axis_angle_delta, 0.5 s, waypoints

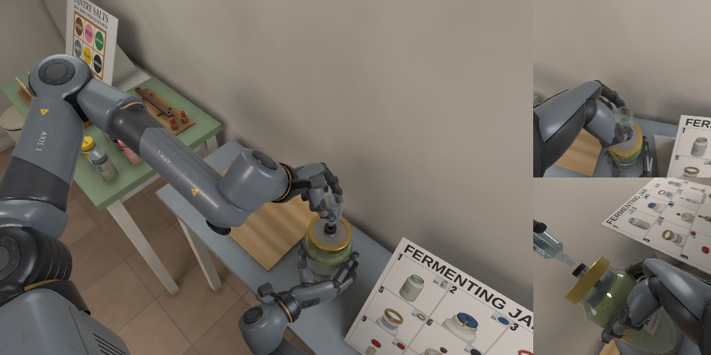R 543 61 909, 81 58 -8, 59 -81 1, 96, tips 17 -14 121, 29 109 122, 6 105 125, -18 104 121. L 551 74 1080, 26 -48 -84, -81 -58 8, 16, tips 17 -24 123, 25 -67 125, 6 -45 63, -14 -42 56. Base. Camera 244 -160 1630, 36 52 -77, 78 -62 -6

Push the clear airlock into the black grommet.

right position: 0.0 0.0 0.0; rotation: -0.91 0.02 0.42 0.1; gripper: 9.0; thumb: 0.0 3.2 0.3; index: 0.7 -2.3 0.6; middle: 0.2 -1.4 0.1; ring: -0.9 -0.8 0.2
left position: 0.0 0.1 -1.3; rotation: -0.98 -0.18 0.02 0.1; gripper: 0.0; thumb: 0.5 -2.3 -0.7; index: -0.2 2.3 -0.8; middle: 0.0 0.0 0.0; ring: 0.0 0.0 0.0
base: 0.0 0.0 0.0
